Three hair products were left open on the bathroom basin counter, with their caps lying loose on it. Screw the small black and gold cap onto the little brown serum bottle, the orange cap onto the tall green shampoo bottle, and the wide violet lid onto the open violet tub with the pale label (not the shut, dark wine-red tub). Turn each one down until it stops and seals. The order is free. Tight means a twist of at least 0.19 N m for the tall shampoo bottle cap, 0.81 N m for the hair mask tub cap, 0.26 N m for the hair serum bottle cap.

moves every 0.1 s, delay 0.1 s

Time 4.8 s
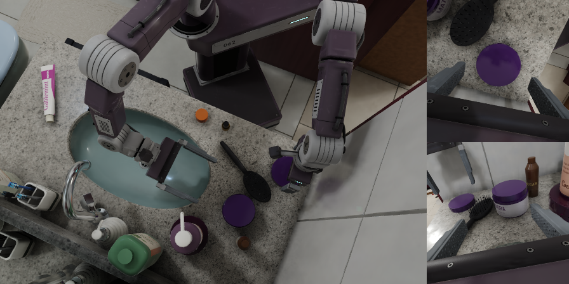C576 R496729281587531461459501409110e450648329 L555731289500600500533500594110e564650352

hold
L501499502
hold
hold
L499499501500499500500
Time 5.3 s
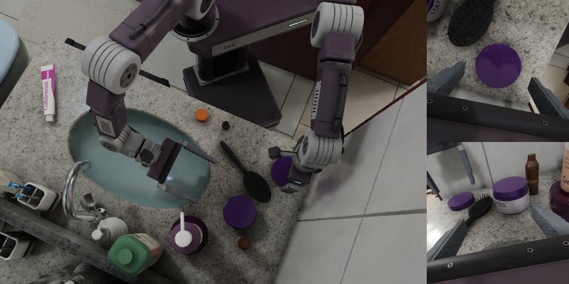C576 R496730281587531461459500409110e450650329 L555732289500600500533500594110e564652352

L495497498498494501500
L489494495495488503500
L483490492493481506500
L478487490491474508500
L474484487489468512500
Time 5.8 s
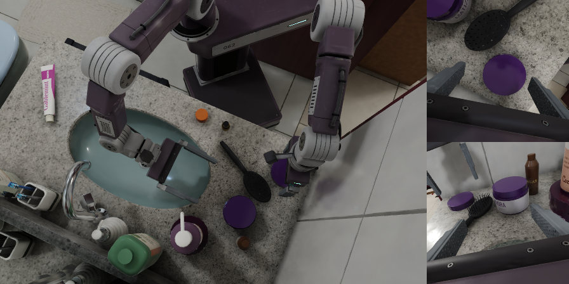C576 R496730281587531461459501409110e450650329 L549729286495600492511509599110e563648353

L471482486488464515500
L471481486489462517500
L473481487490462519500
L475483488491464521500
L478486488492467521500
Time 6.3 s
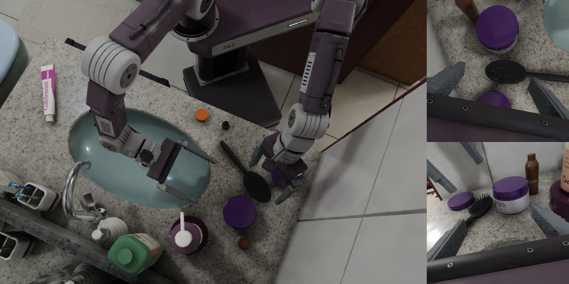C576 R496730281587531461459501409110e450650329 L534720278481591464442519579110e560634360

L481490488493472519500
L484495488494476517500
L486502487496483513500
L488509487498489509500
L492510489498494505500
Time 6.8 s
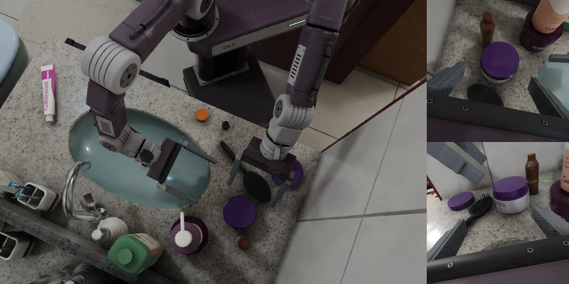C576 R496730281587531461459501409110e450650329 L524719270475580445410501543110e557633361

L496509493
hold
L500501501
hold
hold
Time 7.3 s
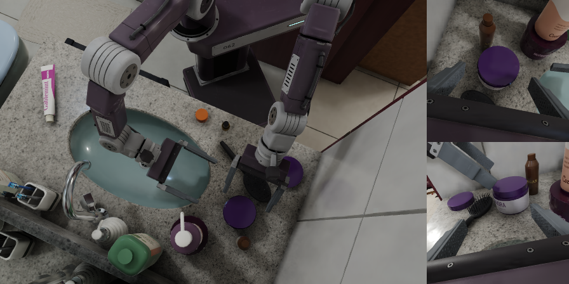C576 R496730281587531461459501409110e450650329 L522722268475579444409500541110e556636360

R501497508499497499500 L499504497
R503495517499494498500 L497509493
R504491527500491497500 L495515491
R505488534500488496500 L494518489
R506486540499485496500 L495517489
